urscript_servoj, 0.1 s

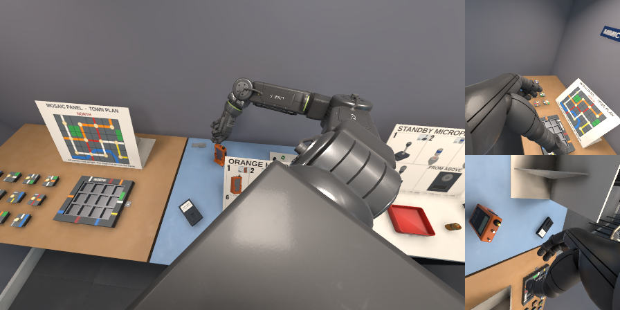R joints 10 68 -20 105 -77 68 24, 452 -301 242, 69 39 -61, -71 53 -47, 40, tips 13 13 104, 20 66 105, 5 66 105, -9 34 55, -17 33 50. L joints -40 73 74 140 80 -66 95, 408 313 545, 47 -65 -60, -80 -60 3, 81, tips 13 10 103, 18 -89 104, 3 -89 105, -11 -90 102, -24 -88 86. Torso joints 881. Base. Head -45 57. Camera 101 -50 738, 38 -39 -84, -71 -70 0
servoj([0.1775, 1.1955, -0.3405, 1.8371, -1.3419, 1.1837, 0.4160]) # right
rq_move(128) # right
set_thumb([0.013, 0.013, 0.104]) # right
set_index([0.020, 0.066, 0.105]) # right
set_middle([0.005, 0.066, 0.105]) # right
set_ring([-0.009, 0.034, 0.055]) # right
set_little([-0.017, 0.033, 0.050]) # right
servoj([-0.7053, 1.2741, 1.2980, 2.4426, 1.3952, -1.1582, 1.6516]) # left
rq_move(0) # left
set_thumb([0.013, 0.010, 0.103]) # left
set_index([0.018, -0.089, 0.104]) # left
set_middle([0.003, -0.089, 0.105]) # left
set_ring([-0.011, -0.090, 0.102]) # left
set_little([-0.024, -0.088, 0.086]) # left
set_torso([0.881])
set_base([0.000, 0.000, 0.0000])
set_head([-0.7911, 0.9954])

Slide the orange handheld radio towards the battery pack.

servoj([0.2231, 1.1559, -0.3979, 1.7725, -1.3348, 1.2066, 0.7153]) # right
set_middle([0.005, 0.066, 0.106]) # right
set_base([0.000, 0.000, 0.0003])
set_head([-0.7884, 0.9945])
